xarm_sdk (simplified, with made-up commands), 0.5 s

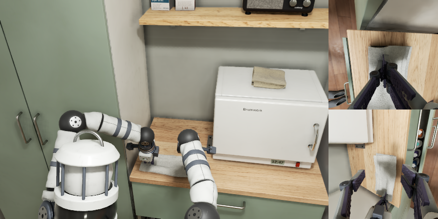R 547 143 1014, 45 38 -81, -62 -52 -59, 80. L 474 348 888, 22 32 -92, 71 59 38, 0. Camera -68 -513 1798, 50 68 -53, 79 -62 -4
right.set_servo_cartesian([546.8, 143.2, 1014.0, -143.9, 0.2, -49.9])
right.set_gripper_position(567)
left.set_servo_cartesian([474.0, 347.7, 888.0, 157.7, -5.6, 132.3])
left.set_gripper_position(0)

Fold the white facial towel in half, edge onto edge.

right.set_servo_cartesian([546.8, 143.2, 1014.1, -143.9, 0.2, -49.9])
left.set_servo_cartesian([489.7, 360.4, 914.7, 166.8, -12.4, 128.1])
left.set_gripper_position(156)
